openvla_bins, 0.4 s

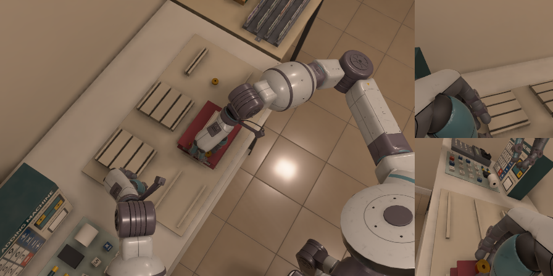R 3 48 1423, -8 41 91, -88 40 -26, 21, tips 21 37 153, 34 78 155, 9 78 154. L -203 126 1222, 23 6 97, 85 47 -23, 17, tips 21 -39 153, 30 -76 155, 6 -76 155. Base. Camera 1386, 9 -41 -91

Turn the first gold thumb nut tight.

128 128 128 128 128 128 79 128 123 128 128 134 128 128 133 128 128 128 128 128 128 128 35 128 128 128 128 128 128 128 128 128 128 128 128
